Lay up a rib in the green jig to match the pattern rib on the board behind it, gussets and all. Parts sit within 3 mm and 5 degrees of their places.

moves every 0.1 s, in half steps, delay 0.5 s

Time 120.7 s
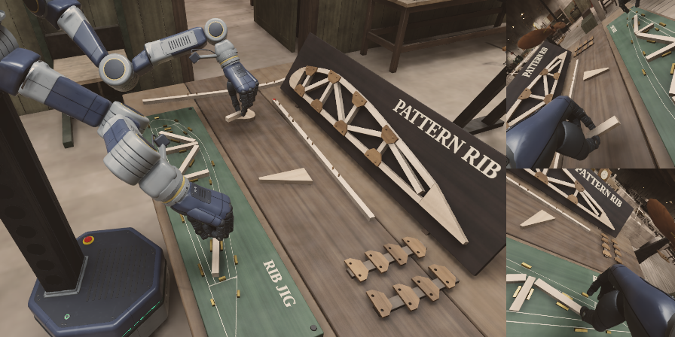C539 R478640376500600500600500506011t515529624i515566626m506543574r490540566l479539560e423614436 L489642500501600500434501575002t515467624i516443625m507456566r490460558l479461553e402611503

L382504500498522504500m500499500r500498499l500499499e430540520
L414520502500516504500e440532526
L452538502500510502500e454526524
L480532502
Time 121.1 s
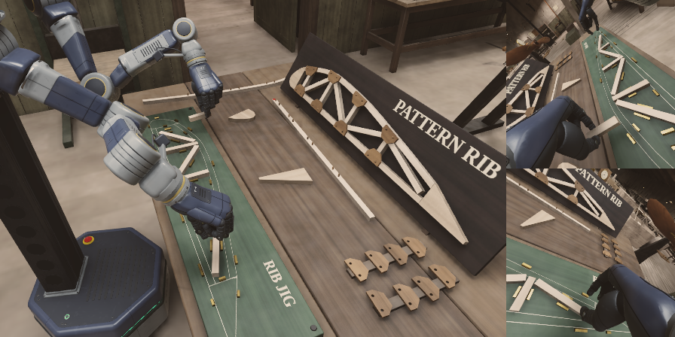C539 R478640376500600500600500506011t515529624i515566626m506543574r490540566l479539560e423614436 L459642500501600500450500587002t515467624i516443625m507456563r490459557l479460552e386623502

hold
hold
hold
R496498514500502498500 L496506504498498504500
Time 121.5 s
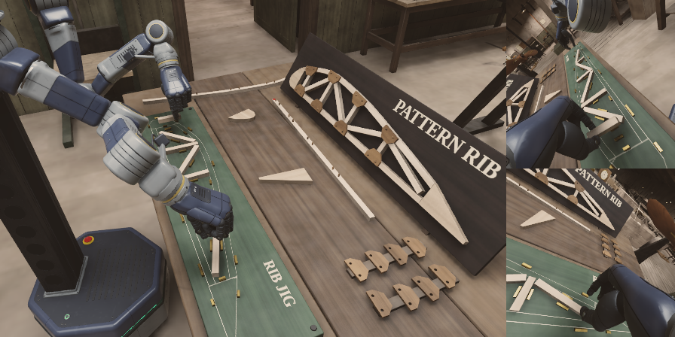C539 R478640376500600500600500506011t515529624i515566626m506543574r490540566l479539560e423614436 L439644499501600500461501592003t515467624i516443625m507455563r490457556l478459551e370632506

R494498530500506498500t500499500 L494510508496496508500
R494498550500510500500 L496514508
R492500566500512500500 L498514504
R490500590500516500500e456524576 L498512498
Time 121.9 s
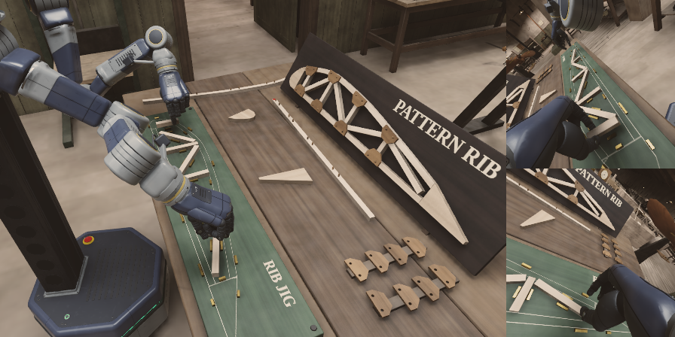C539 R478640376500600500600500506011t515529624i515566626m506543574r490540566l479539560e423614436 L437648499500600500463500593003t515467624i516443625m507455563r490457556l478459551e367634508

R488502610500520500500t500499500i500501500e440526588 L500508494
R486502620500522502500e426528586 L500510496
R486502622500524502500e420524576 L498512500t502487496i502512496
R488500624500524500500e416518566 L498508502t501495499i501504499
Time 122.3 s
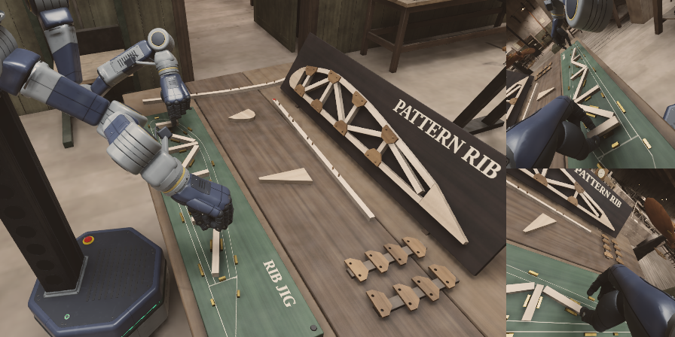C539 R478640384500600501600500501012t515528624i515566626m506543574r490540566l479539560e420616441 L436651500496600498461501592003t515467624i516443625m507455563r490457556l478459551e367634508

R488500624500524500500t500499500i500501500e418514556 Lt500501500i500499500
R488502622500524502500e424508548 L498500500500498500500t500502500i500498500
R488502624500522502500t500499500e434500542 Lt500503500i500497500
R488502624500522500500i499501500e440494538 Lt500504500i499496500
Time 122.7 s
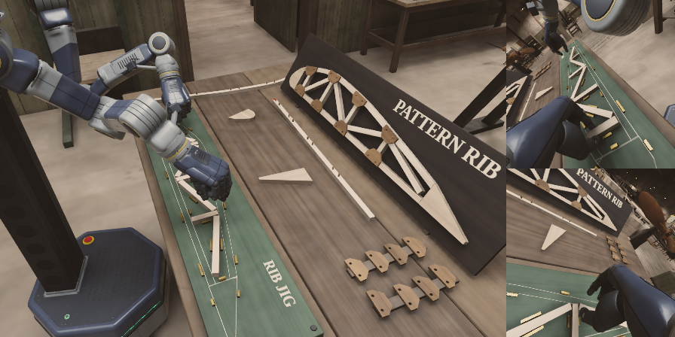C539 R475641407500600500599500486013t515527624i516567626m506543574r490540566l479539560e407622459 L437653499496600498461501592003t515467624i516443625m507455563r490457556l478459551e366635509

R488502624502524500500t500499500 Lt500504500i499494500m500502503r500502504l500501503
R488502622502524500500 Lt500501500m500501504r500501504
R488502620500524500500t500499500i500501500 L498496500m500500506r500502507l501502506
R488502616500522500500 L498474502m500500504l501501503
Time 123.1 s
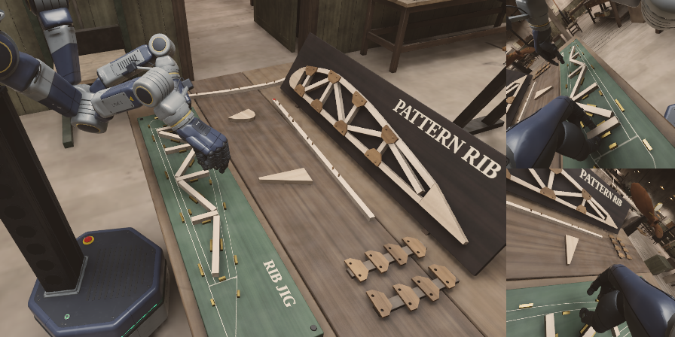C539 R474641431500600500595500470014t515526624i516567626m506543574r490540566l479539560e389626471 L437654499496600498461501592006t515469624i516441626m507455563r490457556l478459551e365635509

R490500606500520500500 L504452506500498500500t500501500m500502505r500500504
R492500578502516500500e496474530 L524446526500488500500t500501500m499502504r500500502l500500502e548486496
R494500552502510500500t500499500i500501500 L546454550500476500500i500499499r500500502e558490516
R496500534500506500500 L562474570502468500500m500500502r500500502
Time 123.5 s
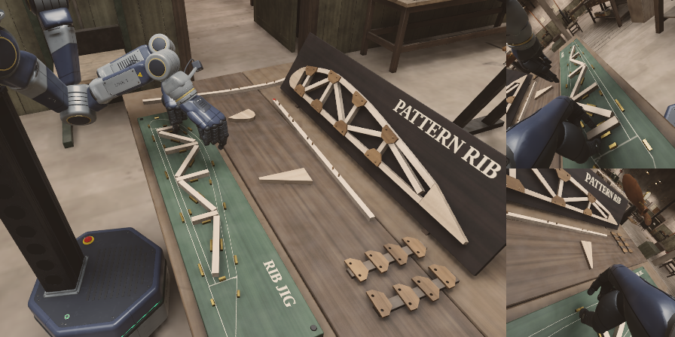C539 R471642461500600500588499452015t515526624i515568626m506543574r490540566l479539560e378624479 L437654499496600498461500592012t515472624i515435626m507456566r490459559l478460553e365635509

R496500524500504500500 L572492580502464498500t500501500i500499500m500499502r500500502l500500502
R496498512 L576498584502462498500
L578498584502462498500t500502500i500499500l501500501
L578498584502460498500t500501500
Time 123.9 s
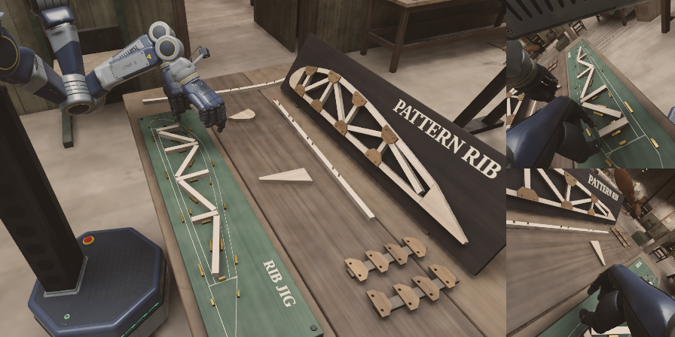C539 R470643481501600500580499440016t515525624i515568626m506543574r490540566l479539560e374619485 L440645503497600498455501589011t515472624i515434626m506458572r490459564l478461557e371633508

R498500498 L576500584502460496500t500501500i499499500
L576500584502460496500e554468518
L576500584502462498500t500501500i500499500e554464520
L576498582504462498500i500499500e552462526
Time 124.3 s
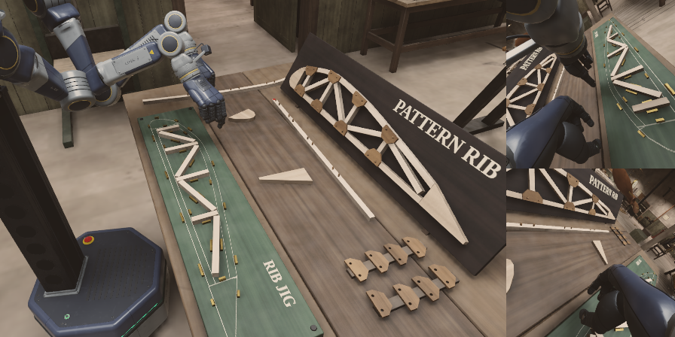C539 R469643485501600500579499439017t515524624i515569626m506543574r490540566l479539560e374617487 L454643519497600498435500576013t515473624i515433626m506457574r490459566l478461559e384629511

L574498578504462498500t500501500e546464530
L560498564502468498500t500501500e538470526
L546500548502476498500
L530500530502484498500
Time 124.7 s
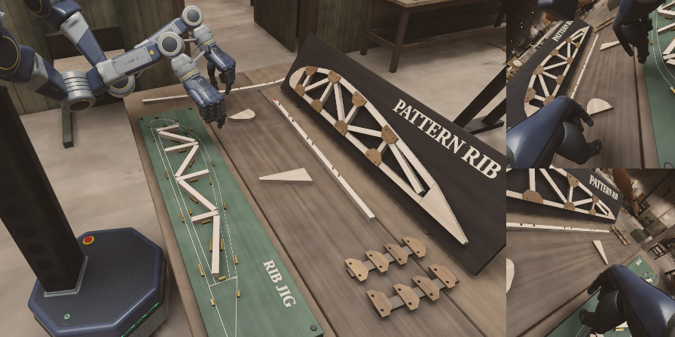C539 R469643485501600500579499439017t515524624i515569626m506543574r490540566l479539560e374617487 L474643540499600498414500551015t515474624i515432625m506457574r490459566l479461559e396623515

L518498518502490498500
L508498508
hold
hold
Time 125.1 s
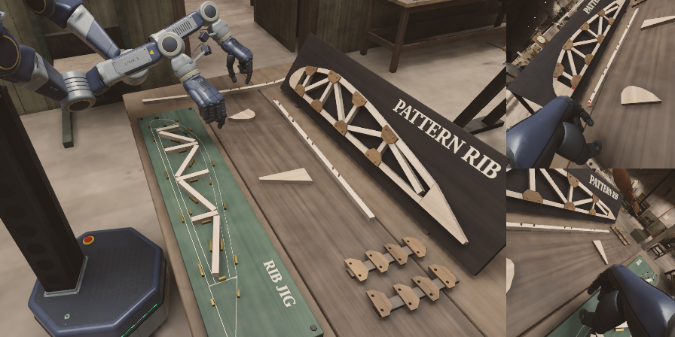C539 R469643485501600500579499439017t515524624i515569626m506543574r490540566l479539560e374617487 L487643554499600499405499530016t515475624i515431625m506457574r490459566l479461559e407615521

hold
hold
L498498496
R498500496 L498498494
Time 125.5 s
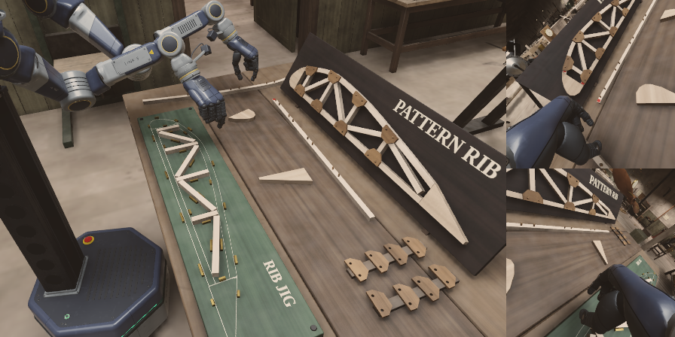C539 R469643485501600500579499439017t515524624i515569626m506543574r490540566l479539560e374617487 L493643560500600499402500522016t515475624i515431625m506457574r490459566l479461559e410613524

L498498494
R498500496
hold
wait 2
B497504502
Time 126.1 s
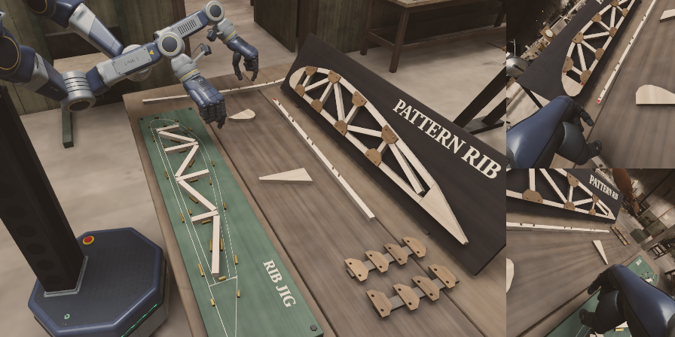C539 R469643485501600500579499439017t515524624i515569626m506543574r490540566l479539560e374617487 L493643559500600499402500522016t515475624i515431625m506457574r490459566l479461559e410613523

B492512506
B486521510
B480530514
B474538518
B469544521
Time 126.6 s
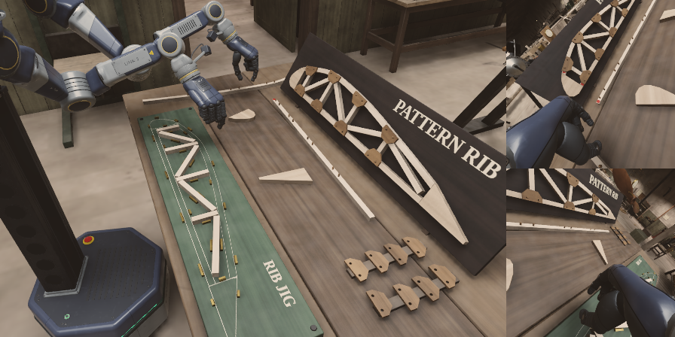C539 R469643485501600500579499439017t515524624i515569626m506543574r490540566l479539560e374617487 L492643559500600500402500522016t515475624i515431625m506457574r490459566l479461559e409613523

B466548524
B464551525
B462554526
B462554526
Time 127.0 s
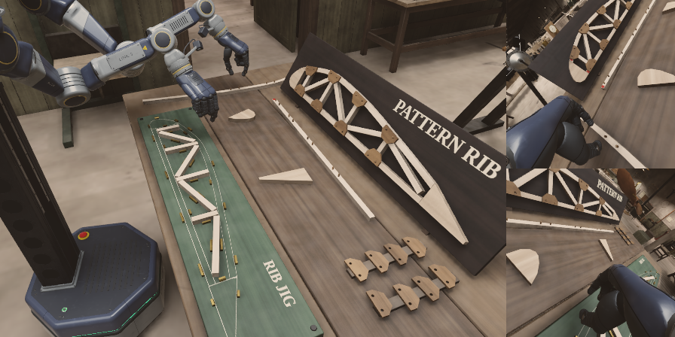C539 R461643498500600500581500441017t515524624i515569626m506543574r490540566l479539560e367617495 L482643573500600500402500519016t515475624i515431625m506457574r490459566l479461559e402613533

B463553526
B464551525
B467547523
B472541520
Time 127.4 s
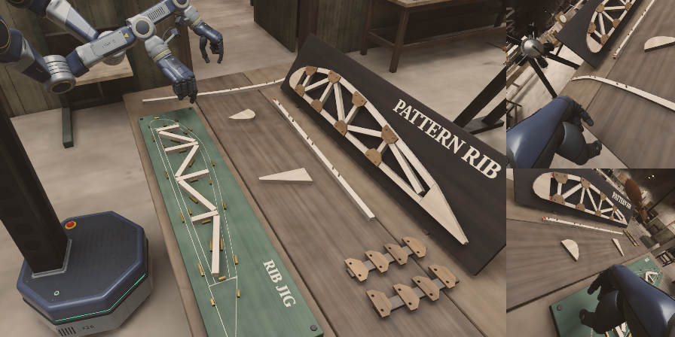C539 R441643527501600500585499447017t515524624i515569626m506543574r490540566l479539560e349617516 L457643603500600500401500511016t515475624i515431625m506457574r490459566l479461559e381613556

B477534517
L504500494 B482526513
B488517508
B494508504
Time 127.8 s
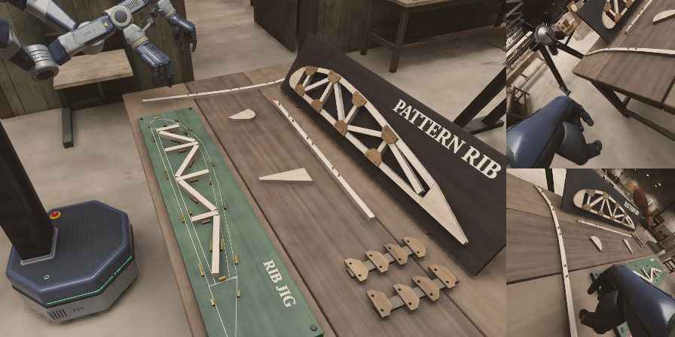C539 R418643556501600500589499454017t515524624i515569626m506543574r490540566l479539560e327617538 L428643633500600499400500504016t515475624i515431625m506457574r490459566l479461559e356613580

B500504498
B505507491
B510514483
B514522475
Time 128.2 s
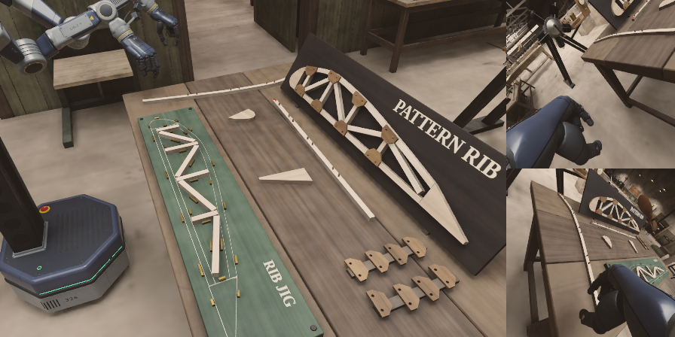C539 R404643572501600500591499458017t515524624i515569626m506543574r490540566l479539560e312617551 L409643649500600499400500499016t515475624i515431625m506457574r490459566l479461559e338613594

B518529468
B522534461
B526539454
B529543448
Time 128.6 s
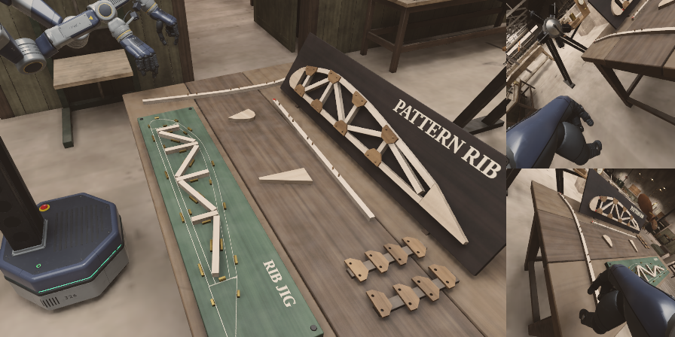C539 R404643572501600500590500457017t515524624i515569626m506543574r490540566l479539560e311617554 L411643649500600500400500500016t515475624i515431625m506457574r490459566l479461559e337613597

B532548443
B535551439
B537554435
B539556432
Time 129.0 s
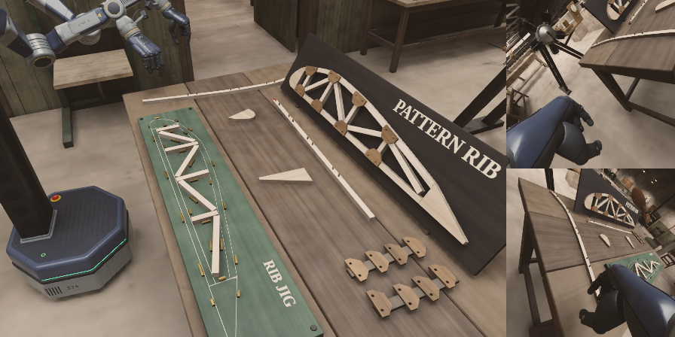C539 R410643575501600500585499448017t515524624i515569626m506543574r490540566l479539560e315617564 L425643651500600499401500511016t515475624i515431625m506457574r490459566l479461559e345613605

B540558431
B541558431
B540558431
B539557432
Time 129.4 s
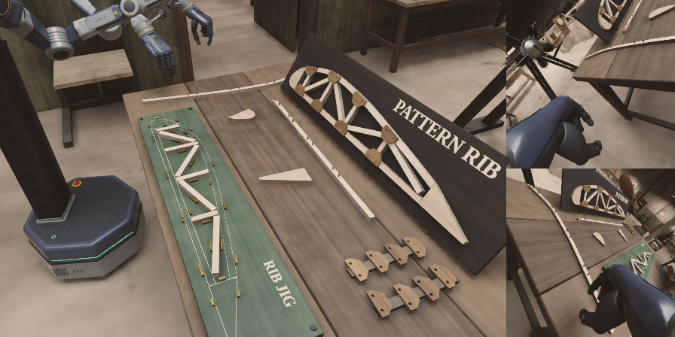C539 R421643575501600500575499434017t515524624i515569626m506543574r490540566l479539560e325617581 L449643647500600500404500528016t515475624i515431625m506457574r490459566l479461559e362613616

B538555434
B536552437
B534549441
B531545446
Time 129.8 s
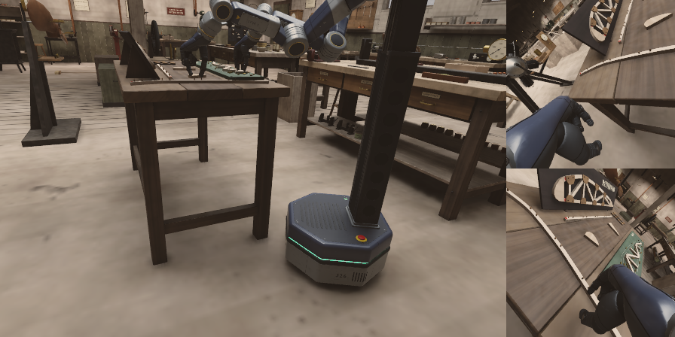C524 R484533599499600500437499578017t515524624i515569626m506543574r490540566l479539560e578507577 L444533532500600501590500456016t515475624i515431625m506457574r490459566l479461559e536503549

B527541451
B523536458
B520530465
B516524472
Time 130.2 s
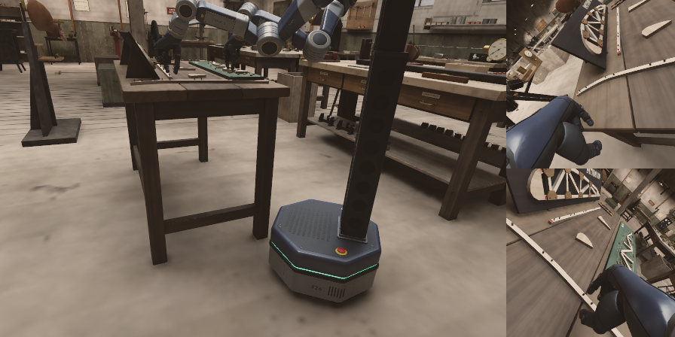C524 R472533603500600501454499589017t515524624i515569626m506543574r490540566l479539560e560507563 L420533545501600500579500439016t515475624i515431625m506457574r490459566l479461559e514503543

B511517479
B506510488
hold
hold
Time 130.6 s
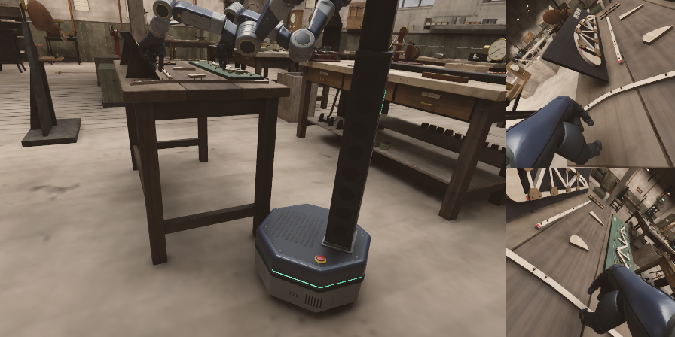C524 R465533606500600500466499594017t515524624i515569626m506543574r490540566l479539560e545507554 L406533556501600500571500430016t515475624i515431625m506457574r490459566l479461559e496503542

hold
hold
hold
R502518500500502500500 L489500524
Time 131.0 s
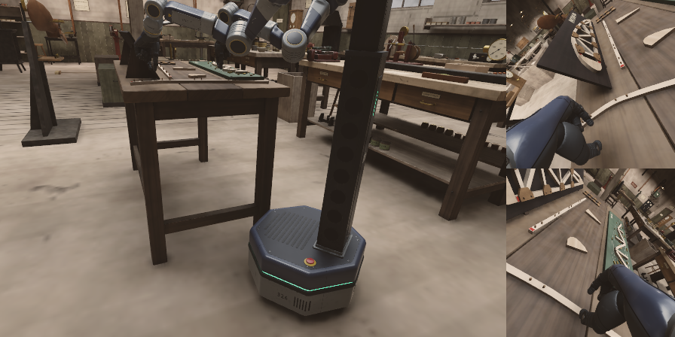C524 R461533609500600500472499596017t515524624i515569626m506543574r490540566l479539560e538507552 L399533563501600500566500425016t515475624i515431625m506457574r490459566l479461559e488503543

R504534502500504500500 L480500551500502500500
R506540502500504500500 L471506575
R506534504498504500500 L467518583500504502500
R504520500 L476534559
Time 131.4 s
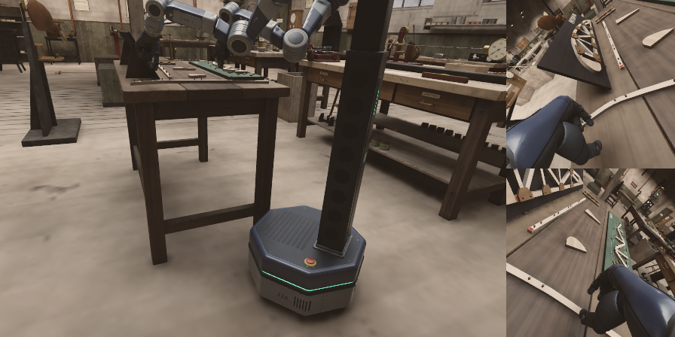C524 R462533609500600500472499596017t515524624i515569626m506543574r490540566l479539560e538507552 L400533563500600500566500425016t515475624i515431625m506457574r490459566l479461559e488503543

L489544528
L498530506
R504498500
L504498500
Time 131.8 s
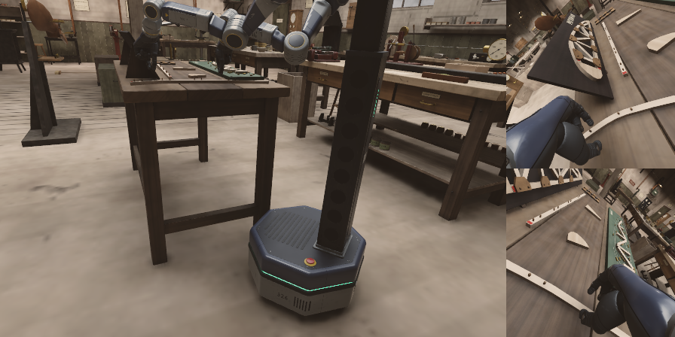C524 R462539609500600501474499597017t515524624i515569626m506543574r490540566l479539560e540509553 L395534572501600500565499424016t515475624i515431625m506457574r490459566l479461559e484499544

hold
hold
hold
R502514500 L504514500
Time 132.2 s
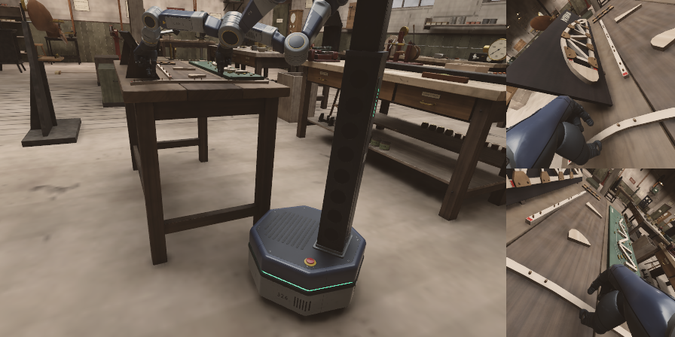C524 R462542609500600500475500597017t515524624i515569626m506543574r490540566l479539560e540510553 L391542580501600500564500424016t515475624i515431625m506457574r490459566l479461559e481496543

R502528500 L504528500
R502532500 L504532500
R502526500 L502526500
R502516500 L502516500
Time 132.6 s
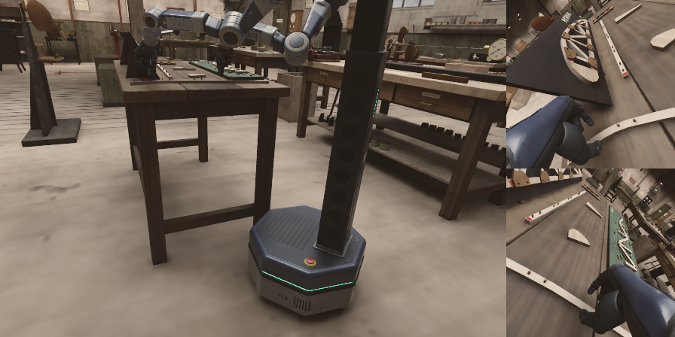C524 R463542609500600500475500597017t515524624i515569626m506543574r490540566l479539560e540510553 L391542581500600500564500424016t515475624i515431625m506457574r490459566l479461559e481496543

hold
hold
Rt500503501i500495500 Lt500496500i500504500
Rt500504501i500494500 Lt500495500i500505500
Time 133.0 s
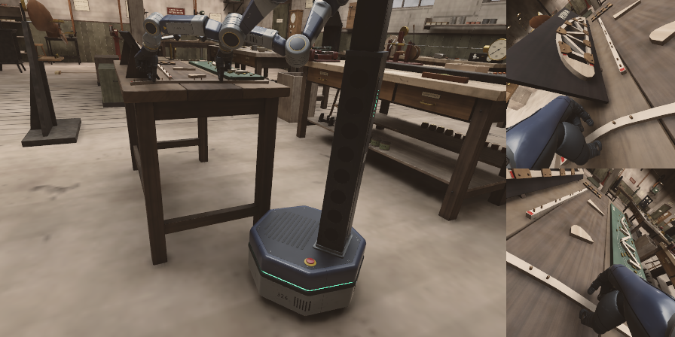C524 R462547609500600500475500597017t515524624i515569626m506543574r490540566l479539560e541512554 L392547581500600500564500424016t515475624i515431625m506457574r490459566l479461559e482498542

Rt500505500i500494500 Li500505500
Rt500506500i500494500 Lt500496500i500505500
Rt500506500i500494500 Lt500496500i500505500
Rt500505500i500494500 Li500506500
Rt500506500i501493500 Lt500496500i501506500
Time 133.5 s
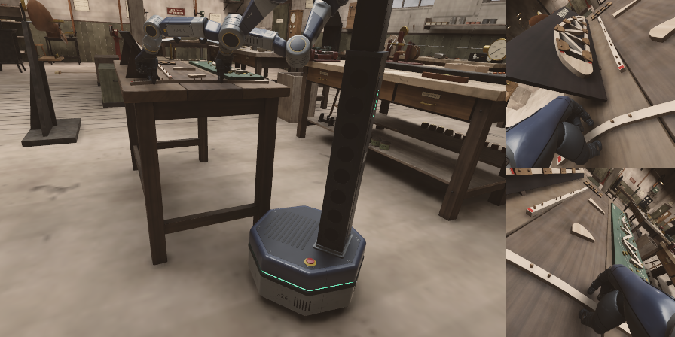C524 R462549609500600500475500597016t515525624i515568626m506543574r490540566l479539560e542513555 L392549581500600500564500424015t515475624i515432625m506457574r490459566l479461559e481498541

Rt500505498i501494498 Lt500496500i501506500
Rt501513496i502487495m500500498r500500498l500501498 Lt500496499i501505498
Rt502520492i504480491m500500497r500500497l501500497 Lt501489496i502513495m500500498r500500497l500500498
Rt502523491i504479490m500500497l501501497 Lt502481492i503519491m500500497
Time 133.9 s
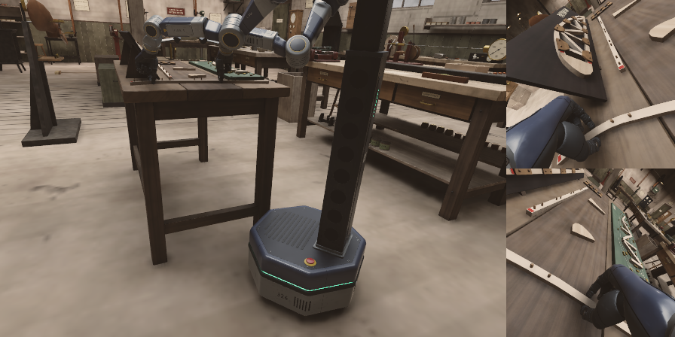C524 R462549609500600500475500597006t515531625i516560626m506543574r490540566l479539560e542513555 L392549581500600500564500424007t515469624i515438626m506457574r490459566l479461559e481498541

Ri503478490m500500497r500500497l501501497 Lt503479492i504520491m500500497r500500497l501500497
Rm500500497r500500497 Li504521491m500500497r500500497
Rt501521492m500500497l500500498 Lt502480493m500500497r500500497l501500498
R502494498t502521492m500500497r500500497l500500498 L506496502m500500497r500500497l500500498
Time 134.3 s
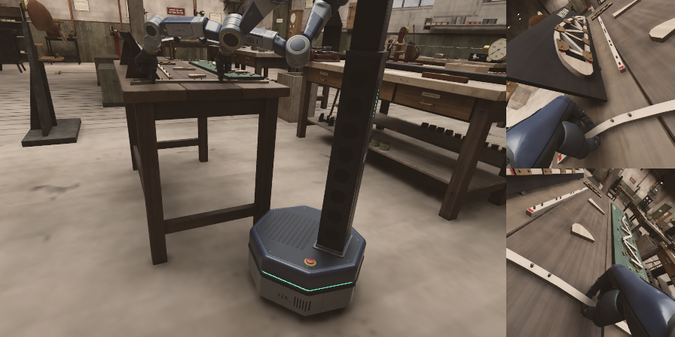C524 R462548609500600500475500597003t515533625i516558626m506543574r490540566l479539560e542512555 L392549581500600500565500424003t515467625i516442627m506457574r490459566l479461559e481498541

R502478500 L504478500m500500497r500500497l500500498
R502460500m500500497r500501497l500501498 L504458498
R502446500e482478487 L504444498t504479493m500500497r500499497l500499498
R506440500500498500500m500500497l500501498e483478485 L508440494498498500500
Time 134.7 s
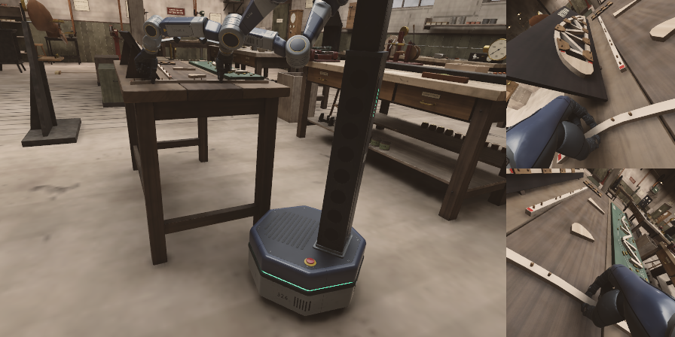C524 R463549609500600500475500597001t516535624i518558626m506544570r490540562l479540555e542513555 L391549580500600500565500424001t517466624i521443626m506457571r490460563l479461556e481498541

R516448495500490500500m500501498r500501499e498490488 L527446473498492500500m500500497l500499498e523506519
R526462489500482500500 L546460450500484500500m500499498r499499498e547530516
R535480485500478500500 L563478434500478500500e560546506
R537492485500476500500t502521492m500501499r499501499 L569492429500476500500e562552496
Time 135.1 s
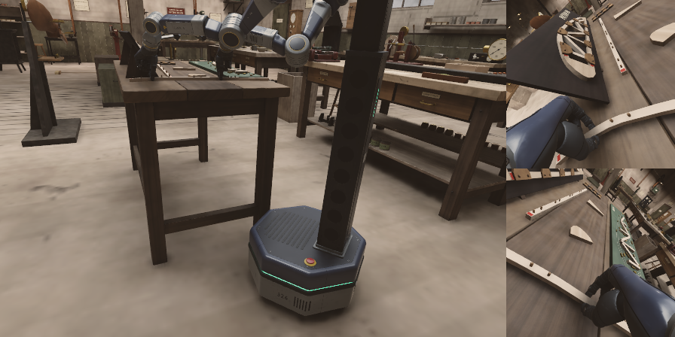C524 R462544609500600500475500597001t516535624i518558626m506544567r490540559l479540553e541511554 L392545580500600500565500424001t514466624i516443625m506456567r490460560l479461554e482497542

R535498485500474500500 L571500427500474498500m500499499r500499499l500499499e562552490
R531498483500474500500 L571502427500474498500e561548484
R531500481500474500500 L573502429498474498500e561544480
R531500479500474500500 L575500431498476498500e561542474
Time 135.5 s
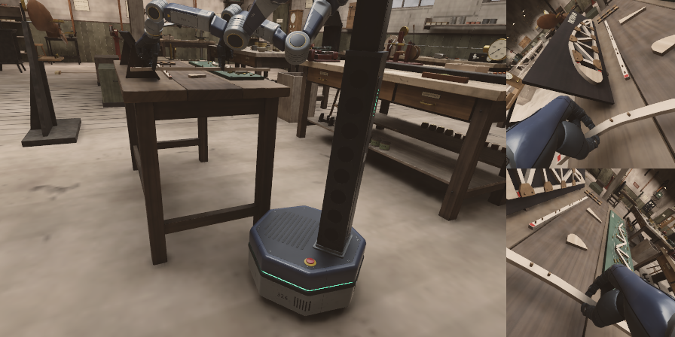C524 R465534608500600500468500595001t516535624i518558626m506544564r490541557l478541551e541509551 L396534575500600500569500428001t514466624i516443625m506456564r490459557l479459552e487500545

R529498479500476500500 L577500431500476498500e559540468
R529498479500476500500 L577500431500474498500e560540462
R527500477500474500500 L577502433498474498500e560538454
R525500477500476500500 L575502437498476498500e560536446
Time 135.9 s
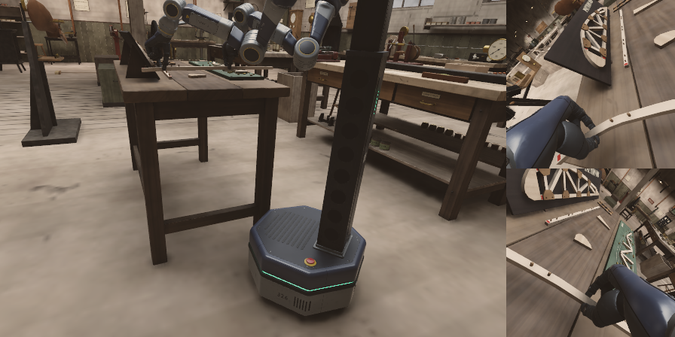C524 R472533605500600500451500587002t516535624i518558626m506545563r490542556l478541551e550515551 L411533559499600501582501442002t514466624i516443625m506455563r490458556l478459551e502511544

R521500479498480500500 L564500448500480498500e550528446
R515500483498484500500t503521492r500501499 L550500460500484498500e536522451
R510498488500490500500 L535502473500490498500t505480492r500499500e523514465
R506498494500494500500 L521500485500494500500
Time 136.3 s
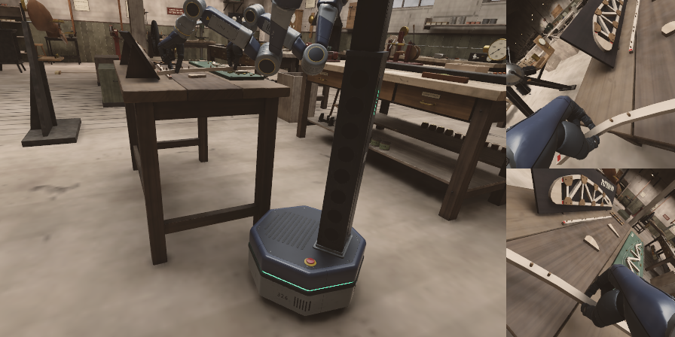C524 R478533600500600501436499577002t516535624i518558626m506545563r490542556l478541551e559520554 L427533544500600501591501459002t515466624i516443625m506455563r490457556l478458551e515520536

L510498494
R502500498 L506500498
hold
hold
